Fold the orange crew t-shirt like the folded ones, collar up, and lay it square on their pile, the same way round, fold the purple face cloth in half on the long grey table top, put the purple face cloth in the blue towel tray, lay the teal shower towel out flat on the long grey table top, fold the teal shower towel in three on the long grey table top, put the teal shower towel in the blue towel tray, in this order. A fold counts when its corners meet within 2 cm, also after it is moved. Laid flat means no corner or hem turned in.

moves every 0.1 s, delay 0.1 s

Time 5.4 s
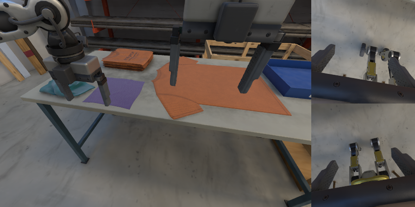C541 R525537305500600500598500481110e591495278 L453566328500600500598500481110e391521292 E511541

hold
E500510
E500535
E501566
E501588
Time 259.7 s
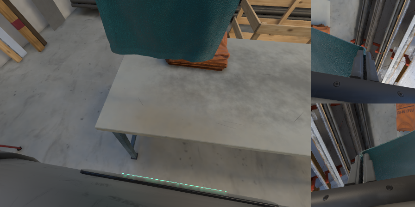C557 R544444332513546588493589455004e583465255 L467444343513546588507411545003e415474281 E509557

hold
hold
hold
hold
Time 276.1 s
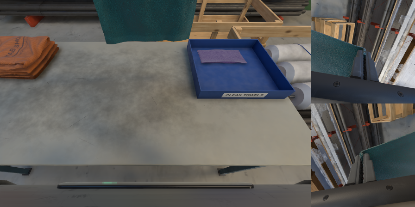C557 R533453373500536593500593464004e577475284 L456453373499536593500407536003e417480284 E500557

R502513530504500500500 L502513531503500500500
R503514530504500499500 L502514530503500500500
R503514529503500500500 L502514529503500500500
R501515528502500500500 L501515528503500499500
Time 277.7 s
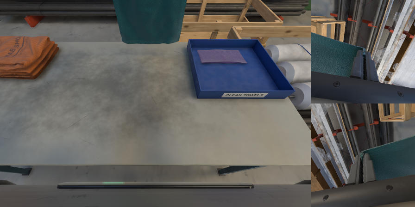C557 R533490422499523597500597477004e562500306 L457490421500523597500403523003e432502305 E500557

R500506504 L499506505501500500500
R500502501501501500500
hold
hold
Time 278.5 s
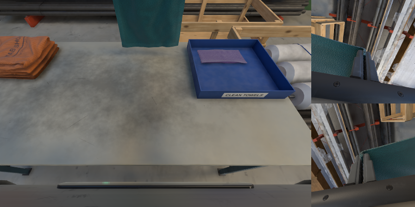C557 R533493424500522598500598478004e561501307 L457492424499522598500402522003e432503306 E500557

hold
hold
hold
hold
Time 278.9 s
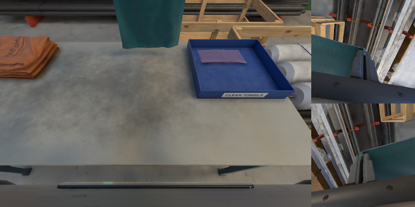C557 R533492424500522598500598478004e561501307 L457492424500522598500402522003e432503306 E500557

hold
hold
hold
hold
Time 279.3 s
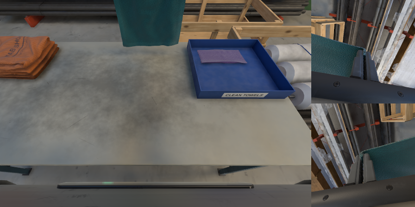C557 R533492424500522598500598478004e561501307 L457492424500522598500402522003e432503306 E500557

hold
hold
R501509495499499500500 L500510495499500500500
R501520489497499500500 L500520489497500500500
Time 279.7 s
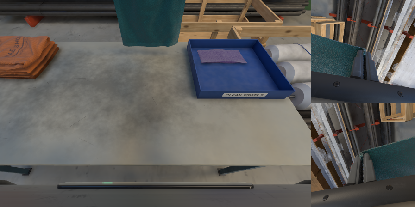C557 R533493423500522598500598478004e563501306 L457493423500522598500402522003e431504306 E500557

R501526482494500500500e528493493 L499526482494500500500e474499491
R501528476492500500500 L499528476492500500500
R501526469491500500500 L499525469492500499500
R501524466491500500500 L500523465491500500500
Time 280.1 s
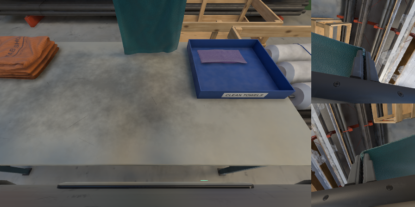C557 R534504415499531595500595469004e576498303 L457505414500531595500405531003e418504301 E500557

R501523465491500500500 L500523465490500500500
R501525466491500500500 L499524466490500500500
R501526467491500500500 L499525467491500500500
R500526468491500500500 L499526468491499500500
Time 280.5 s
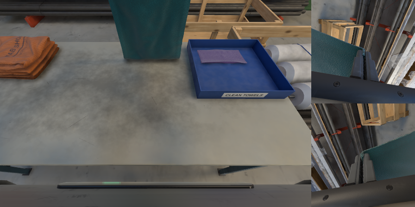C557 R534515399499543590500590457004e587497298 L457515399500543590500410543003e408504296 E500557

R500527468491501500500 L500527468491499500500
R501528469491501499500e512498492 L500528469492500500500
R501528470492500499500e512499492 L499529470492500500500
R500528470493500500500e512502494 L499529470493500500500
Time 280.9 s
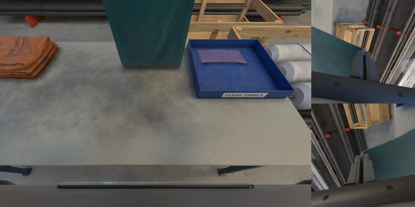C557 R534527385499554584500584446004e593496295 L457527385500554584500416554003e401506292 E500557

R501529471493500500500e511503495 L500529470493500500500
R501529471493500500500 L499529471493500500500
R500530472493500500500 L499530472493500500500
R500531472493500500500 L499531472493500500500
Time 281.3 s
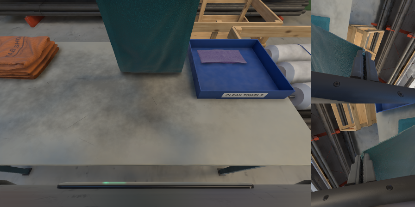C557 R534540372499561579500579439004e597498293 L457540372500561579500421561003e396509288 E500557

R501531472493501500500 L500531472493499500500e493504494
R501530472493501499500 L500531472493499501500
R501530472493500499500 L500530472493500501500
R500531473493500500500e504505500 L499531472493500500500
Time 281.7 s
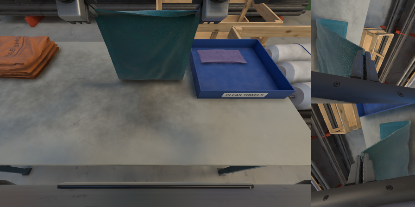C557 R534553360499569573501573431004e600501292 L457553359500569573500427569003e393512286 E500557

R500532473493500500500 L499532472493500500500
R500531472493500500500 L499531473493500500500
R501531472493500500500 L499531473493500500500
R501531473493500500500 L500531473493500500500
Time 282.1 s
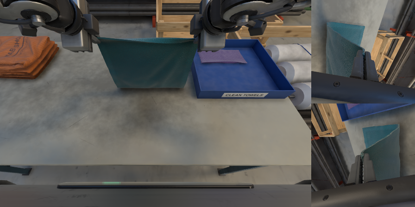C557 R534566347499575566500566425004e602505293 L457566347500575566500434575003e390517284 E500557

R500531473493500499500 L500531473493500501500
R500531473493500499500e498508505 L499532472493500501500e498507501
R500531473493500500500e499508505 L499532472492500500500
R500531473493500500500 L500531473493500500500
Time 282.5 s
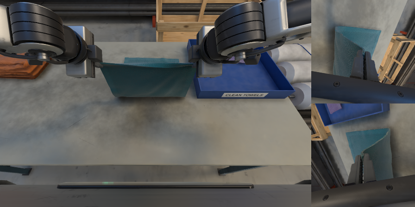C557 R534580335499581558501558419004e601510295 L457580335500581558500442581003e389521284 E500557

R501532473493500499500 L500532473493499500500
R500532473493500500500 L499532473493499500500
R500532473493500500500 L499532473493500501500
R501532473493500499500 L499531474493500501500
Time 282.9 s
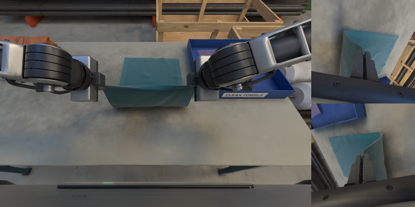C557 R534594323499587550501550413004e600517298 L457594323500587550499450587003e389527284 E500557

R501532473492500500500e494516507 L500532474492500500500
R500532473492500500500 L500532473492500500500
R500532473493500499500 L499532472493500500500
R500532473493500499500 L499532473493500500500e504515503
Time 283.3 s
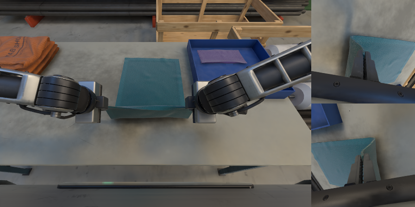C557 R534608311499592540501540408004e597526302 L457608311500592540499460592003e389535285 E500557

R501531473494500500500 L500532473494500501500
R501531473494500500500 L500531474494500501500
R500531473495500500500e497534499 L499531474495500500500
R500530474496500500500e500536496 L499531474496500500500e502524496
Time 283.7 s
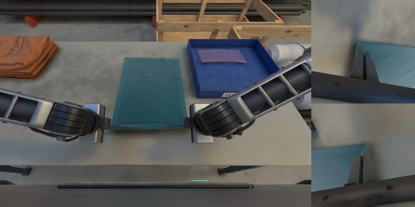C557 R534621299499595532501532405004e595538302 L457621299500595532499468595003e391542286 E500557

R501525479497500500500 L500524479497500500500e501524493
R501517486498500499500 L499517486498500501500e499517494
R500509493 L499509493
R500504498499500500500 L499504499499500500500
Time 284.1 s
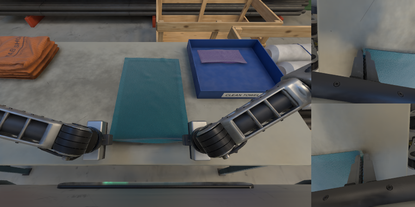C557 R534630291500596529501529404004e594547302 L457631291500596529499471596003e391550284 E500557

hold
hold
R501500501499500499538 L499500501500501501539
hold
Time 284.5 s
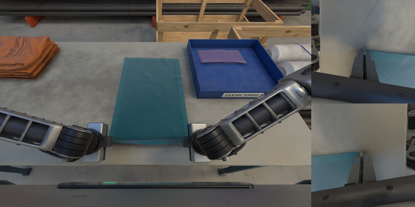C557 R534631290499596528500528404007e595547301 L457631291500596528499472596004e391550284 E500557

hold
hold
L501500500
hold
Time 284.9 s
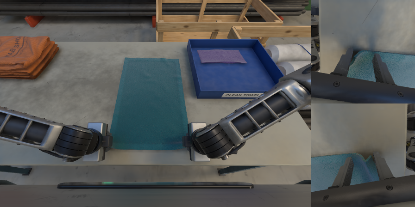C557 R535631291500596527501527404042e595547301 L457631291500596528500472596042e391550284 E500557

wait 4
R499501500
hold
hold
hold
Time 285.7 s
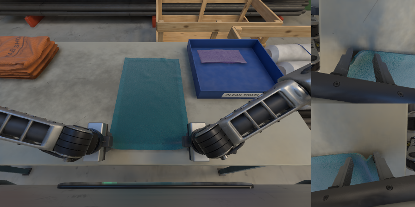C557 R534631291500596527501527404042e594547302 L457631291500596528500472596042e391550284 E500557

R499498497497500500500 L500499496496499500500
R499496493493500500500 L500497492491499500500
R499494489488500500500 L500494490488500500500
R500492487485500500500 L500492488486500500500
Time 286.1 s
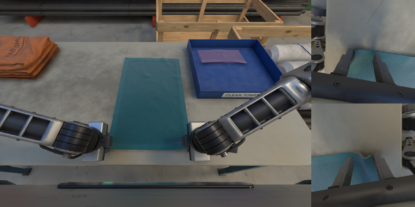C557 R534629288500599517501517401042e595545302 L457630288500599517499483599042e391548285 E500557

R501488489485500500500 L500488489484500500500
R500484491485500500500 L500484491485500499500
R499483494487500500500 L501482494488500499500
R500482497491500500500 L500482496491500500500
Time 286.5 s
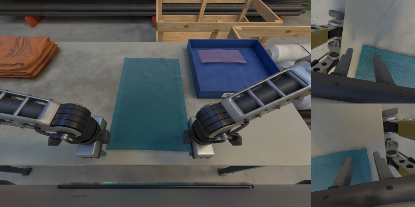C557 R534623284500600496501496400042e598537301 L457623284501600496499504600042e390542285 E500557

R500482498493500500500 L500482498492500500500e500486502
R500482498493500500500 L500482499493500500500
R500481500494500500500 L500481500494500500500
R501482501495500500500 L500482501494500500500
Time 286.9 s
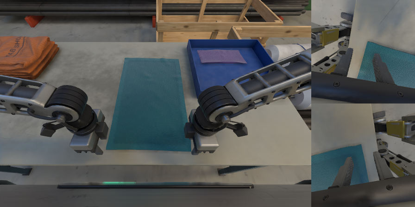C557 R534615283500599485501485401042e600532300 L457615283501599485499515599042e389536285 E500557

R500485501496500500500e501489498 L500485501496500500500
R500490501496500500500e500492499 L500490501497500500500
Re500495500 L499495500
hold
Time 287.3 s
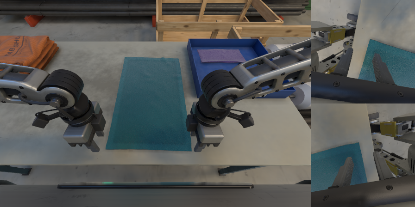C557 R534609284500598480501480402042e601527299 L457609284501598480499520598042e389533285 E500557

R500500500
R500500500
hold
hold
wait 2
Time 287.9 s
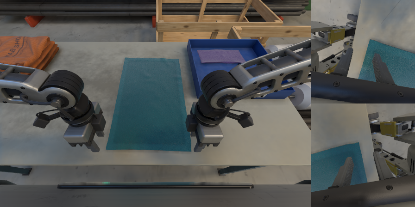C557 R534610284500598480501480402042e601528300 L457610284501598480499520598042e389534285 E500557

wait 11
R499508501503501500494 L502508503503501500494
R498517502507501499500 L503517505507501501500
R498524502510501499500 L503524506510501501500
R498528503512501500500 L503527507512501500500
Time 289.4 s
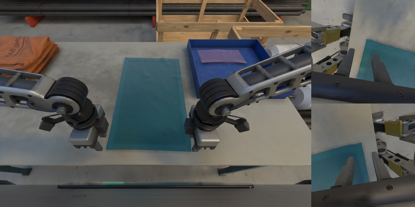C557 R533616284500599489499489401036e598532301 L458617285499599489500511599036e390537287 E500557

R498530503512501500500 L502529505512501500500
R499528502511501500500 L501529503512501500500e505518502
R499522502509500500500 L501523502509500499500e505514501
R500515502507500500500 L501515502506500499500
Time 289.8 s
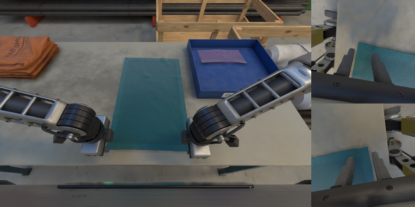C557 R533628285500600506498506400036e594542303 L459629287500600506502494600036e393545288 E500557

R500508501504500500500 L500507501504500500500
hold
L500500500
hold
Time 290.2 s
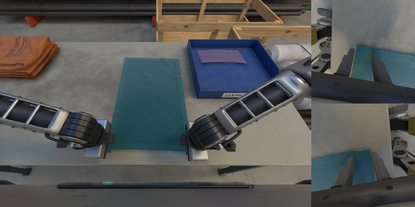C557 R533630286500600509498509400036e593544303 L459630287500600509502491600036e393546288 E500557

R500501500 L500501500
R500505500 L500505500
R500507500 L500509501
R500503500 L500505501
L500500500
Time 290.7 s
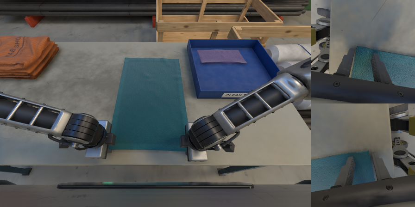C557 R533632286500600509498509400036e593545303 L459633287500600509502491600036e394548288 E500557

hold
R500501501 L500501500
R500503501 L500502500
R500503500 L500503500
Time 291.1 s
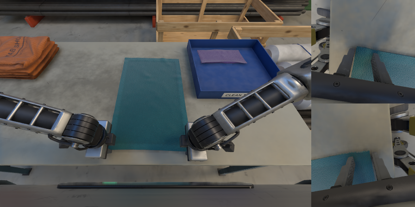C557 R533633286500600509498509400036e593545303 L459633287500600509502491600036e394548288 E500557

R500503500
R500503500 L500502500
hold
hold
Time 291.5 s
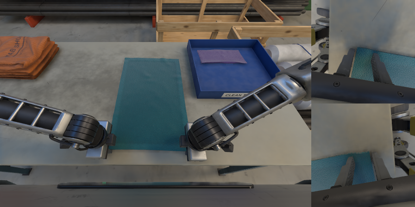C557 R533634286500600509498509400036e593546303 L459634288500600509502491600036e394548288 E500557

R500501500500500500491 L499501500499500500491
R500502500
R500502500500500500491 L500501500500500500491
R500502499500500500491 L500502500
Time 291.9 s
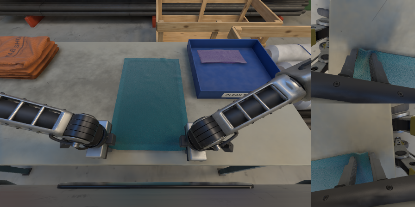C557 R533634286500600510498510400022e593546303 L459634288500600509502491600018e394548288 E500557

R501502499499500500491 L500502499500500500492
R501502499499500500492 L500502499
R501503499499500500494 L499503499499500500496
R501503498499500500496
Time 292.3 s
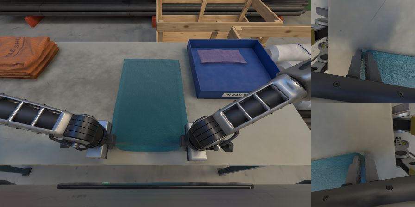C557 R533633287500600510499510400007e593546303 L459634288500600510502490600005e393548288 E500557

R501502498499500499497 L499502499499500501497
hold
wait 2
R500502499499501500497
hold
